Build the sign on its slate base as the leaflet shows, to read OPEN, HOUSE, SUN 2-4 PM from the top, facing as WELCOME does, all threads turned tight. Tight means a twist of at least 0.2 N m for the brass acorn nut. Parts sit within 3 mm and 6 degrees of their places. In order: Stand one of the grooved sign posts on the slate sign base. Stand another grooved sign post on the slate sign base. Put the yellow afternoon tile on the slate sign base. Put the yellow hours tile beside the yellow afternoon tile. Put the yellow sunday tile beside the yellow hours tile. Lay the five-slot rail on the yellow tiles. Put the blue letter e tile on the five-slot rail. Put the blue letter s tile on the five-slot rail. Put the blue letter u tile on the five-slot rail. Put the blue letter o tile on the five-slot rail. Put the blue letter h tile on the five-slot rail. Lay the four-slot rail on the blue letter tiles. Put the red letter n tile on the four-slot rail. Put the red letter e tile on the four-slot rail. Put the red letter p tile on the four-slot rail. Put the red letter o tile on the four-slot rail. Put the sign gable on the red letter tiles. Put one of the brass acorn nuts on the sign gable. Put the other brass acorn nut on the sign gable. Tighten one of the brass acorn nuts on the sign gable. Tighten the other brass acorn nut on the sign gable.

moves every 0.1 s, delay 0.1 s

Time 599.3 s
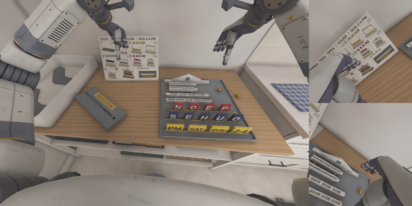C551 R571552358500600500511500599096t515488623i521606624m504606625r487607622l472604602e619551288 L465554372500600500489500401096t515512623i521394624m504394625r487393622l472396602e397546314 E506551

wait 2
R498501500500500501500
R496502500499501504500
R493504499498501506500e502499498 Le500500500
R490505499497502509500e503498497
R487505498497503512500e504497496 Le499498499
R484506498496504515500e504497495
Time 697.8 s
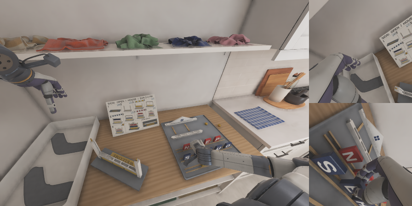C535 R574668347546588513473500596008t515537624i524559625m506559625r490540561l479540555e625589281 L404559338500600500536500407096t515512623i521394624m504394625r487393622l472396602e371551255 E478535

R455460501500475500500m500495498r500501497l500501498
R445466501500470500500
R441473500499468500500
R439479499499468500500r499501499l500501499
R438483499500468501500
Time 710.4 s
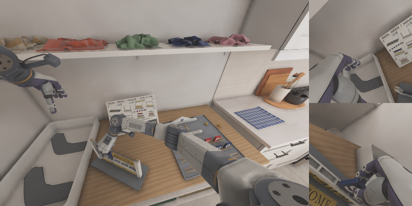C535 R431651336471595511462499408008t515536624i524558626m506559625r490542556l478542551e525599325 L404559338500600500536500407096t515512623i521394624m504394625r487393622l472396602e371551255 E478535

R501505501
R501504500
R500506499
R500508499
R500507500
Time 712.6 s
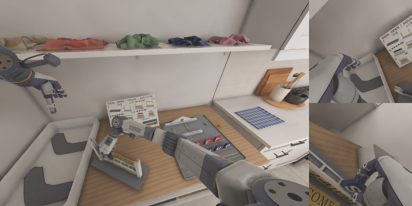C535 R431654336471595509462497408025t515527625i524566626m506567625r490540565l478539559e522606319 L404559338500600500536500407096t515512623i521394624m504394625r487393622l472396602e371551255 E478535

hold
Rl501500500
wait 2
R500491500
R501483500
R505479501500501500500
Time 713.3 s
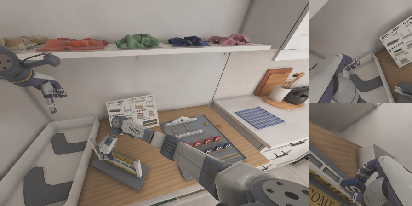C535 R431654336471595509462497408025t515527625i524566626m506567625r490540566l479539559e522607317 L404559338500600500536500407096t515512623i521394624m504394625r487393622l472396602e371551255 E478535

R513483502500502500500
R529484504500505500500
R544484505500508500500
R558484507500511500500
R564485508500512500500
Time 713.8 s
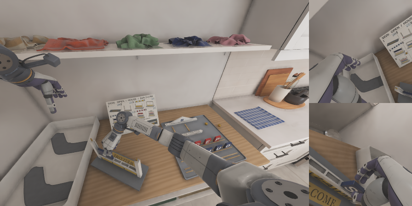C535 R444644337472595512454497411025t515527625i524566626m506567625r490540566l479539559e540611320 L404559338500600500536500407096t515512623i521394624m504394625r487393622l472396602e372551255 E478535

R567488508499514500500
R567491508499516500500
R567494508499518499500
R567497509500519499500
R567500509500521499500
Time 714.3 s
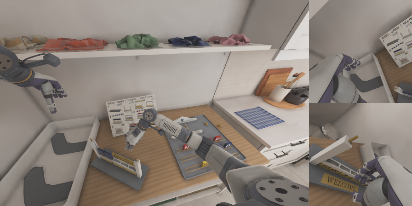C535 R473639341475595518435497424025t515527625i524566626m506567625r490540566l479539559e567614317 L404559338500600500536500407096t515512623i521394624m504394625r487393622l472396602e371551255 E478535

R567502509500523500500
R567505509500526500500
R567507510500527499500
R566509510500528499500
R565511510500528499500
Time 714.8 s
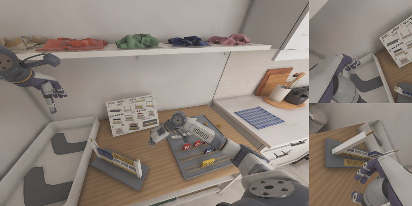C535 R506640345485595526410498456025t515527625i524566626m506567625r490540566l479539559e600609302 L404559338500600500536500407096t515512623i521394624m504394625r487393622l472396602e371551255 E478535

R566513510500530499500
R564514510500530499500
R561514509500529499500
R557514508500527499500e530449479
R552513507500525499500e522455483
